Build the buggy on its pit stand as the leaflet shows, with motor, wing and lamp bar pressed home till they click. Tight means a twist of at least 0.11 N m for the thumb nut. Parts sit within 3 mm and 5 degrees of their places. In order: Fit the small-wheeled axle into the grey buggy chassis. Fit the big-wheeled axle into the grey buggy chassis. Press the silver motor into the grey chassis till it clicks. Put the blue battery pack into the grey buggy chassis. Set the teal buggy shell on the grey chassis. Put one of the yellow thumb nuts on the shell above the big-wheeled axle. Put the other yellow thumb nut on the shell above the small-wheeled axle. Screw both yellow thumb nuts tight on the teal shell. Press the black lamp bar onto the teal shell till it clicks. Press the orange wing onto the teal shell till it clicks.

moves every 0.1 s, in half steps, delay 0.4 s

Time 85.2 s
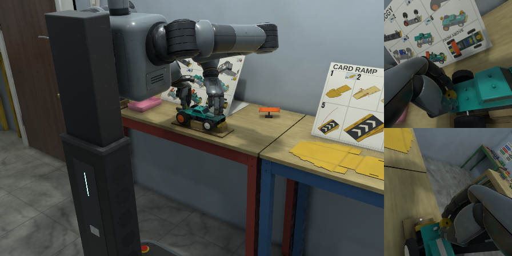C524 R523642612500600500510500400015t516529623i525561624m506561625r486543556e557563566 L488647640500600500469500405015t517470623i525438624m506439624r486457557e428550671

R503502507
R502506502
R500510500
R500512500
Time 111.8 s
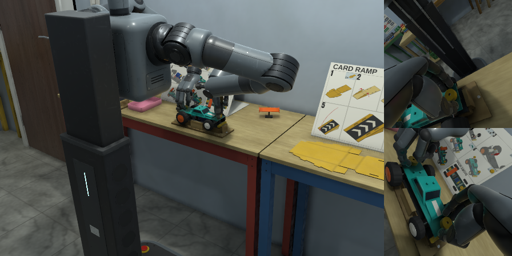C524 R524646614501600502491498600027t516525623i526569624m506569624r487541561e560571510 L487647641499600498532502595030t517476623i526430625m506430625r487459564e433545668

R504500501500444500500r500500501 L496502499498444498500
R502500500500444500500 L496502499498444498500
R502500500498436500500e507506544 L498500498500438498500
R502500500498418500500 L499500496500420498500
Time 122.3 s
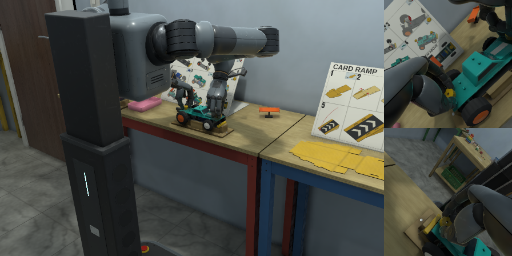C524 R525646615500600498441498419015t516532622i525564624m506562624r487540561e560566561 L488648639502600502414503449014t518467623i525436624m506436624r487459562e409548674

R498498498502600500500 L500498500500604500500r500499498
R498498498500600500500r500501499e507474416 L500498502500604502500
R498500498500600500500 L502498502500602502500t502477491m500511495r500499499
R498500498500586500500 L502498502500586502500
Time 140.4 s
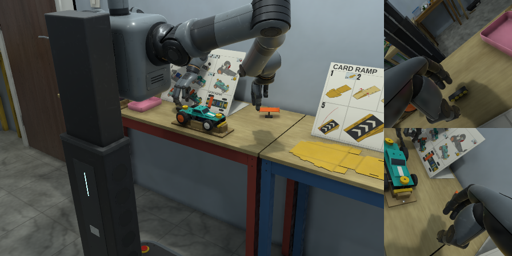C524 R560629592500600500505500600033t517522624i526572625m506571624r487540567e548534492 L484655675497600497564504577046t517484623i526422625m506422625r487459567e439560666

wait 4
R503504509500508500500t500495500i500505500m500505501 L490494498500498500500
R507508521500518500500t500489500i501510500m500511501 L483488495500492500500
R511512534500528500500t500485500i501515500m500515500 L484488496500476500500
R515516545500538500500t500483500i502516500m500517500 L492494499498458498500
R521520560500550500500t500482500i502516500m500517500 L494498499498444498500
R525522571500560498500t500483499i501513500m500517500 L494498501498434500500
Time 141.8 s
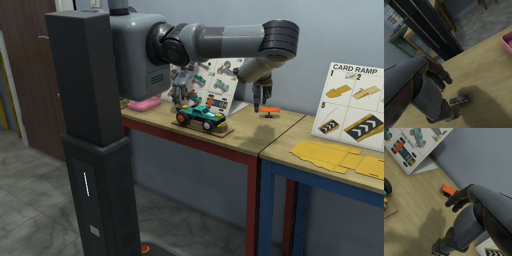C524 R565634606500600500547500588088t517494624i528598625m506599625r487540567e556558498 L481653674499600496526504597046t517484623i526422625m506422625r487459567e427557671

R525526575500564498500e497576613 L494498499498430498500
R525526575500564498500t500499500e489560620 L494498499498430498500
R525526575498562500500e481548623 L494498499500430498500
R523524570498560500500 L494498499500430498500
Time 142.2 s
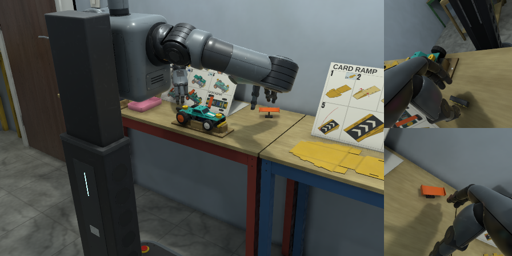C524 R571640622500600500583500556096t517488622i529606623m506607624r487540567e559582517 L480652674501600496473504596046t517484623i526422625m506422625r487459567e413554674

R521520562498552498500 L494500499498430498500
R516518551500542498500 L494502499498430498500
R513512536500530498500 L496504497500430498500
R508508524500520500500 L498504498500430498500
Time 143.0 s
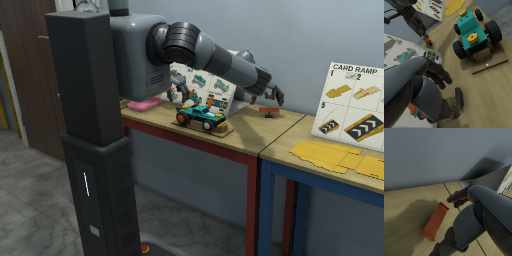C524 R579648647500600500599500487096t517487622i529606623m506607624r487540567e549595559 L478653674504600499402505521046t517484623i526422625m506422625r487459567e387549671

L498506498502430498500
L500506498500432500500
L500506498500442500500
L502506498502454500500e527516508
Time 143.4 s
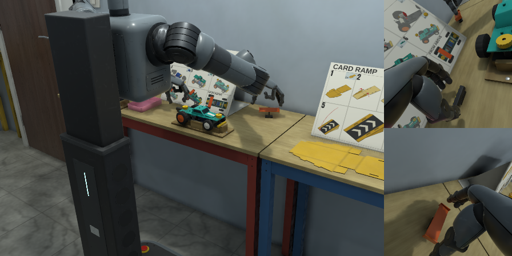C524 R580648647500600500599500485096t517487622i529606623m506607624r487540567e549595560 L478653673504600501405504469046t517484623i526422625m506422625r487459567e385549670

L501506496502466500500
L502502498502478500500
L500502500500488500500
hold
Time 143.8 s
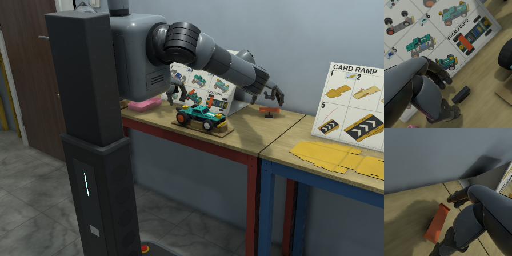C524 R580648647500600500599500485096t517487622i529606623m506607624r487540567e549595560 L478655673503600502428504430046t517484623i526422625m506422625r487459567e388553672

hold
hold
hold
L509512497t500495500i500504500m500505500
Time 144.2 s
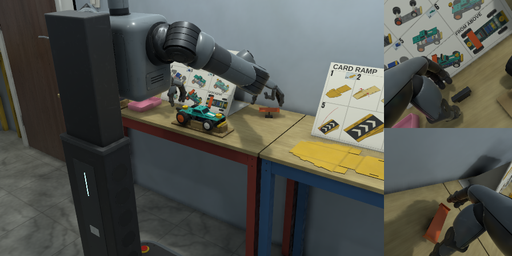C524 R580648647500600500599500485096t517487622i529606623m506607624r487540567e548595560 L478655673503600503437504423046t517484623i526422625m506422625r487459567e390555672

L515524496t500494500i500505500
L516530499i500505500m500505500
L514530498t500496500i500505500m500505500e526518504
L509524497t500497500i500505500m500505500
L502514498t500497500i500505500m500505500
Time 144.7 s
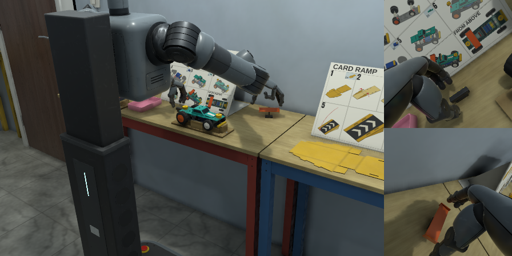C524 R580648647500600500599500485096t517487622i529606623m506607624r487540567e548595560 L479658673503600503437504423039t517481623i526425625m506426625r487459567e392557673

L500506500t500496500i500505500m500505500
Lt500496500i500505500m500505500
Lt500496500i500505500m500505500
Lt500496500i500505500m500505500
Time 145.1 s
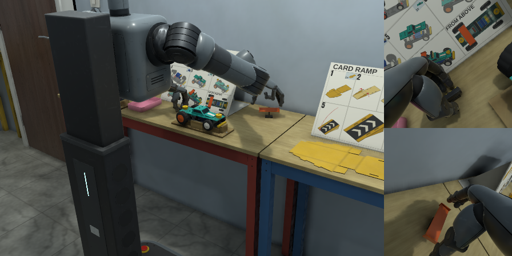C524 R580648647500600500599500485096t517487622i529606623m506607624r487540567e549595560 L482663673503600503436504423029t517477623i526431625m506432625r487459567e396560673

Lt500496500i500505500m500506500
Lt500496500i500505500m500506500
Lt500496500i500505500m500506500
Lt500496500i500505500m500506500
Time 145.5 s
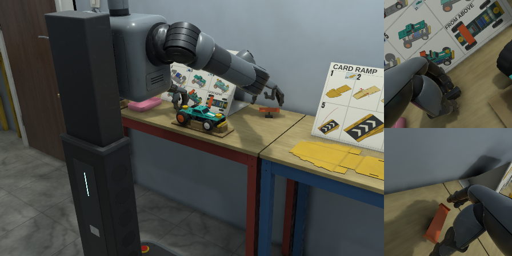C524 R580648647500600500599500485096t517487622i529606623m506607624r487540567e549595560 L482663673503600503436504423018t517472624i525437625m506438625r487459567e396560673

Lt500499500i500501500m500501500
Lt501487496i500506497m500505496r500500498
Lt503475490i499511495m500511493r500500497
Lt504468485i499515493m500515491r500500497
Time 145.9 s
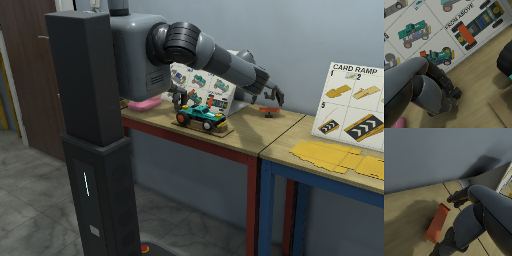C524 R580648647500600500599500485096t517487622i529606623m506607624r487540567e549595560 L482663673503600503437504423009t517469624i524443625m506444626r487460567e396560673

Lt504470487r500500497
Li499516493m500515492r500500497
Lr500500497
Lr500500497
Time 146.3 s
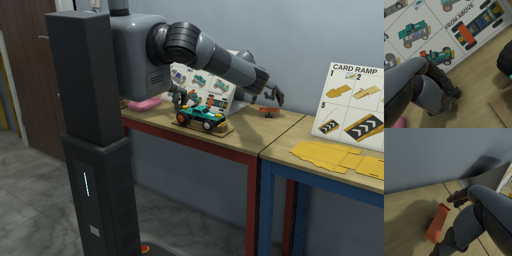C524 R580648647500600500599500485096t517487622i529606623m506607624r487540567e549595560 L481663673503600503437504423006t517466623i524443624m506445624r487459564e396560673

hold
Lr500499497
hold
hold
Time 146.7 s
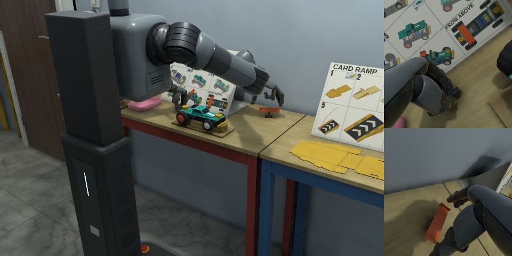C524 R580648647500600500599500485096t517487622i529606623m506607624r487540567e549595560 L482663673503600503437504423006t517466623i524443624m506445624r487459560e396560673

L500488500r500499499
L500472498500502500500
L504460490502514500500
L511452479502530500500
L517440470500544502500e483452495
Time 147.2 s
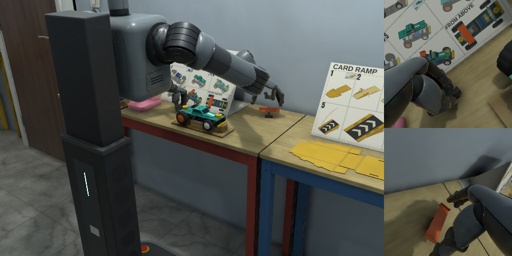C524 R580648647500600500599500485096t517487622i529606623m506607624r487540567e549595560 L481663673503600503436504423006t517466623i524443624m506445624r487458557e396560673

L522426461500552502500e483440493
L527418454500558500500e489434490
L528416450500564500500e496426487
L531416444500566502500
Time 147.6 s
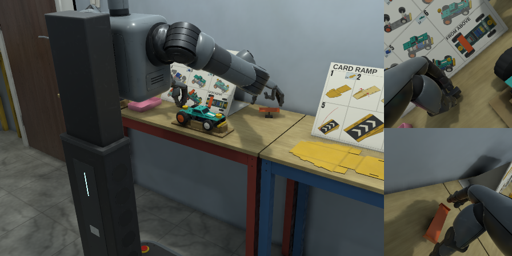C524 R580648647500600500599500485096t517487622i529606623m506607624r487540567e549595560 L483654670503600504425505434006t517466623i524443624m506445624r486458557e392552673

L536424437500566502500
L544444426500566502500
L549468419500566502500
L551504419500566502500
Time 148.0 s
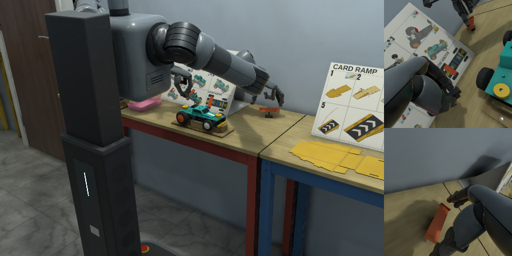C524 R580648647500600500599500485096t517487622i529606623m506607624r487540567e549595560 L489636660505600502404505474006t517466623i524443624m506445624r486458557e391536670

L549534423500562502500
L540544435498554500500
L530538448498544500500
L520528463500532500500
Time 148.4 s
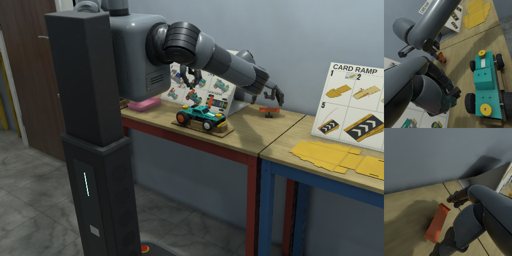C524 R580648647500600500599500485096t517487622i529606623m506607624r487540567e549595560 L499626643505600500403504524006t517466623i524443624m506445624r486458557e408524668

L514520474500522500500
L508510485498512500500
hold
hold
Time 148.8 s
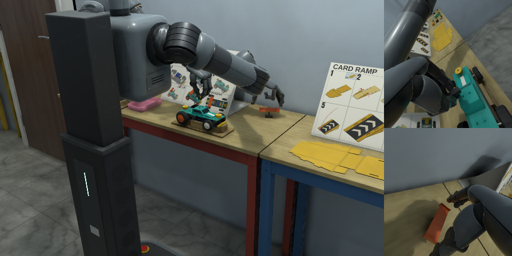C524 R580648647500600500599500485096t517487622i529606623m506607624r487540567e549595560 L507634630504600498419504559006t517466623i524443624m506445624r486458557e426527666

hold
hold
L486504496500504500500
L477508494500510500500
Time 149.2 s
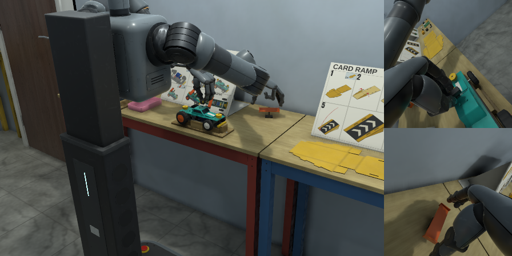C524 R580648647500600500599500485096t517487622i529606623m506607624r487540567e549595560 L509636627503600497424505565006t517466623i524443624m506445624r486458557e429528666

L482512497
L492514499500504500500
L498514500
L500512500
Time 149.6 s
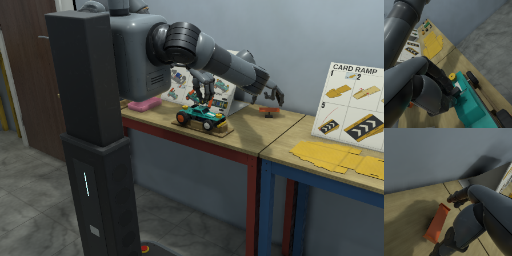C524 R580648647500600500599500485096t517487622i529606623m506607624r487540567e549595560 L507637626503600497426505567006t517466623i524443624m506445624r486458557e427529666

L500510500
L500510500
L500512500
L498516500
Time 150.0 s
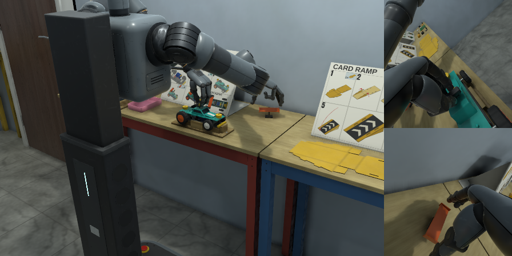C524 R580648647500600500599500485096t517487622i529606623m506607624r487540567e549595560 L505640626503600497428505569006t517466623i524443624m506445624r486458557e428531667

L500522500
L500526500
hold
hold
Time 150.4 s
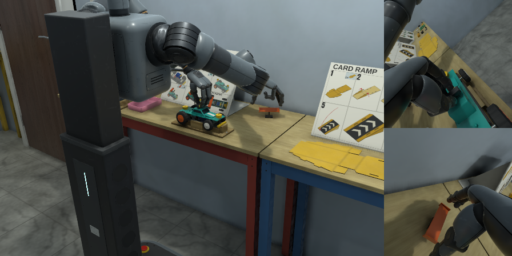C524 R579648647500600500599500485096t517487622i529606623m506607624r487540567e549595560 L505641626504600497428505569006t517466623i524443624m506445624r486458557e428533668

hold
L498516500t503475490i499512495m500512494
L498508500t501490497i500505498m500505498
L498504500t500501500i500499500m500500499
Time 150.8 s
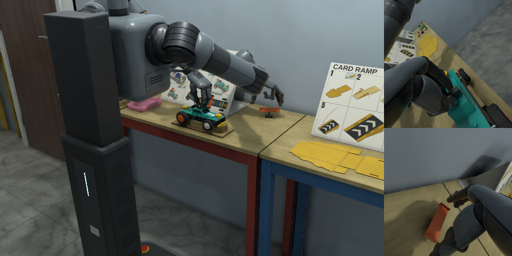C524 R579648647500600500599500485096t517487622i529606623m506607624r487540567e549595560 L505641626504600497427505569005t517467623i524444624m506446624r486458557e428533668

L498500500t500501500i500499500m500499500
Lt500501500i500498500m500498500
Lt500502500i500498500m500498500
Lt500504500i500495500m500494500r500500501
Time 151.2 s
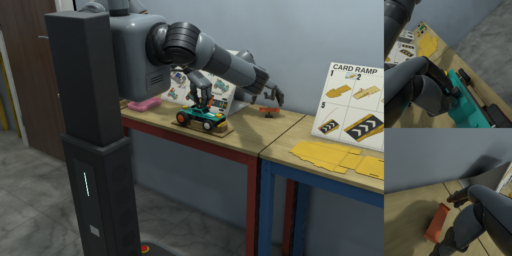C524 R580648647500600500599500485096t517487622i529606623m506607624r487540567e549595560 L505641626504600497428505569008t517468623i524443624m506445624r486458557e428532668

Lt500506500i501493500m500490500r500501505
Lt500503500r500501505
Lr500501505
Lr500501505
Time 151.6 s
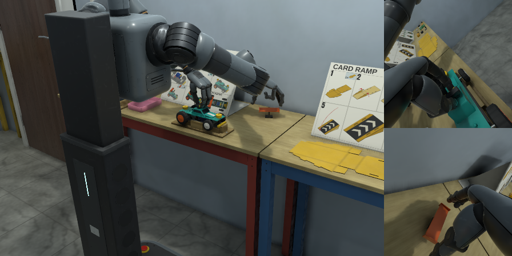C524 R580648647500600500599500485096t517487622i529606623m506607624r487540567e549595560 L505641626503600497428505569016t517472623i525438624m506440624r487458557e428532668

Li500499500r500501504
hold
Lr500500501
Lr500500501
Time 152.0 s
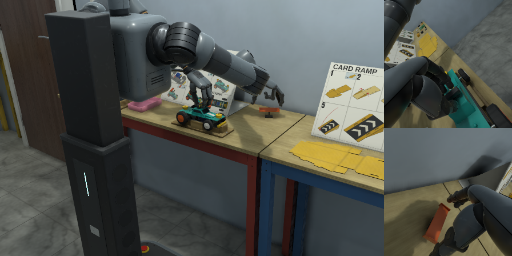C524 R580648647500600500599500485096t517487622i529606623m506607624r487540567e549595560 L505641626503600497428505569024t517474623i525434624m506433624r487459564e428532668

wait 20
R508510503 L500492500
R514522504 L500484500
R514530504 L500476500
R512530504 L497470504
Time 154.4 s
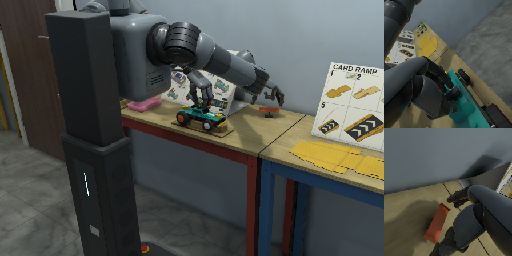C524 R580648647500600500599500485096t517487622i529606623m506607624r487540567e549595560 L505641626503600497427505569025t517474623i525433624m506433624r487460567e428532668

R508522501 L481468517500498502500
R502514500 L461472532
L439480553502498500500
L420490569502496502500
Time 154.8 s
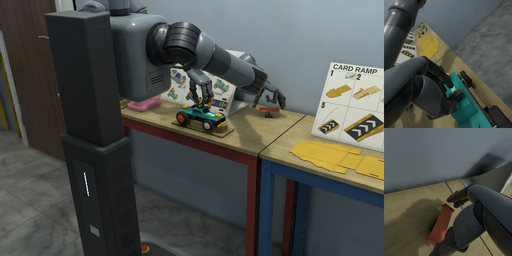C524 R583654648500600500599500485096t517487622i529606623m506607624r487540567e547596562 L505636627504600497427505569025t517474623i525433624m506433624r487460567e427528666

L411494579502496502500e415488503
R500500500 L408496583502498502500e396510506
L404500586501496504500e389522501
L404502584503496505500e394524492
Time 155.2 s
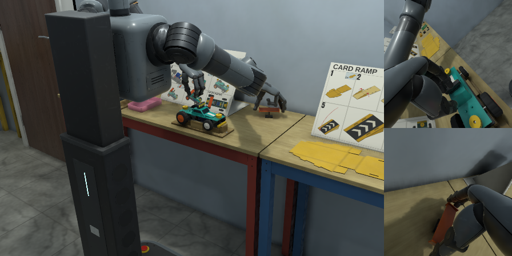C524 R583656648500600500599500485096t517487622i529606623m506607624r487540567e546597562 L492632637503600497426504567025t517474623i525433624m506433624r487460567e414521666

L418500572501496504500e415524489
L434498559501498504500e435520488
L453500543501498504500e455516489
L469500532e469516493
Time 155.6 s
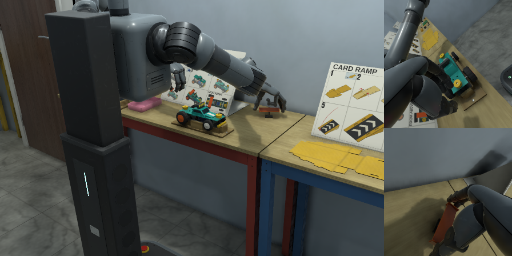C524 R583656649500600500599500485096t517487622i529606623m506607624r487540567e546597562 L472631655502600499424502565025t517474623i525433624m506433624r487460567e390525666

L483500518
hold
hold
hold
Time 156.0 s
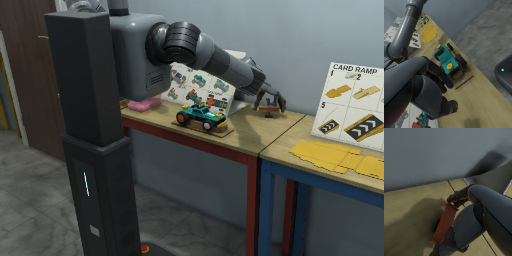C524 R583656648500600500599500485096t517487622i529606623m506607624r487540567e546597562 L460631665501600500423501564025t517474623i525433624m506433624r487460567e378529663

hold
Rt500511502i500495501m500495500
Ri499490501m500489500
Rt500509501i499493501m500488500
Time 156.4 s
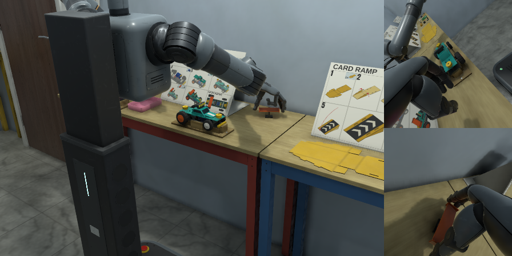C524 R583656648500600500599500485096t517487622i529606623m506607624r487540567e546597562 L460631666500600500423500564025t517474623i525433624m506433624r487460567e378529663

Rt500501500i500499500m500495500
Rt500506501i500497501m500499500
Rt500520502i499490501m500493500r500500498
Rt501533501i499484502m500486500r500500497
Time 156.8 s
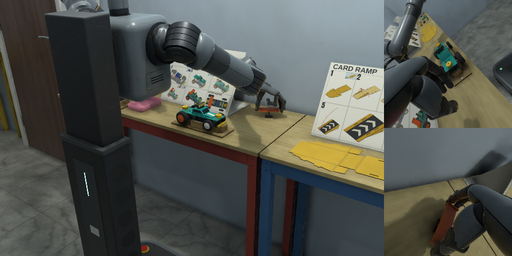C524 R583656649500600500599500485087t517495623i528599624m506598624r487540567e546597562 L460631666500600500423500564025t517474623i525433624m506433624r487460567e378529663

Rt502536500i499482502m500483500r500500497
Rt503536499i499481502m500481500r500500497
Rm500481499r500500497
Rr500500497
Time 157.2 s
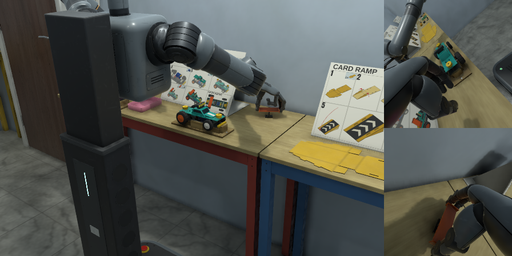C524 R583656649500600500599500485084t516498624i528598625m506598624r487540565e546597562 L460631666500600500423500564025t517474623i525433624m506433624r487460567e378529663

Rr500500497
hold
R500494500r500501498
R500480500
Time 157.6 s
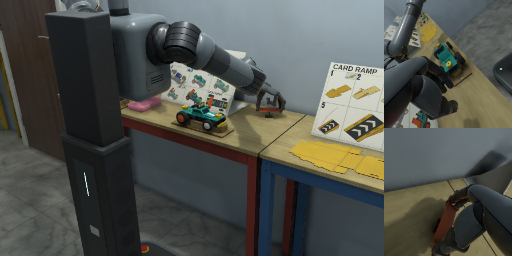C524 R583656649500600500599500485083t516499624i528598625m506598625r487540561e546597562 L460631666500600500423500564025t517474623i525433624m506433624r487460567e378529663

R498464500500496500500
R492448499500488500500r500501498e521482483
R483434495500482500500e526478476
R469418493500478500500e527478470
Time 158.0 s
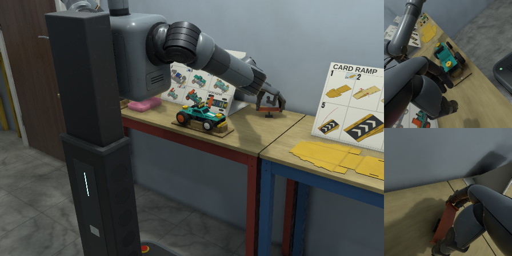C524 R583654648500600500599500485083t516499624i528598625m506598625r487541558e547596562 L460631666500600500423500564025t517474623i525433624m506433624r487460567e378529663

R447412492500474502500e525480469
R423416490500470502500e519484471
R403430485500468502500t504535498r500501500e512490476
R389448483500466502500
